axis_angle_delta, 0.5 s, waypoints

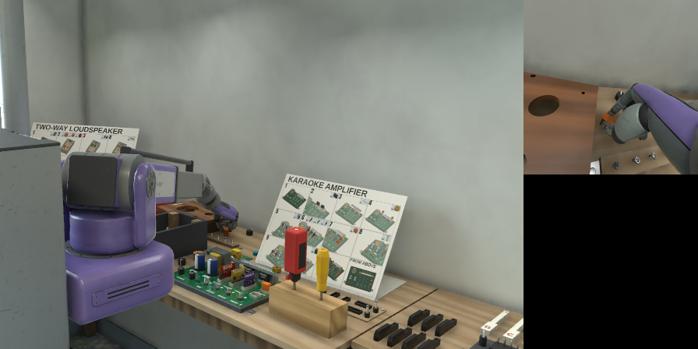R 814 468 26, 17 29 -94, 87 -50 0, 0, tips 16 41 122, 16 67 123, 6 36 85, -8 30 75, -18 31 67. Base. Camera -558 -982 646, 72 67 -21, 69 -73 3

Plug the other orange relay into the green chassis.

position: 0.0 0.0 1.1; thumb: 0.1 1.3 -0.5; index: 0.1 -1.2 -0.2; middle: 0.1 -0.2 -0.5; ring: 0.0 -0.2 -0.7; little: 0.1 -0.1 -0.7
base: 0.0 0.0 0.0
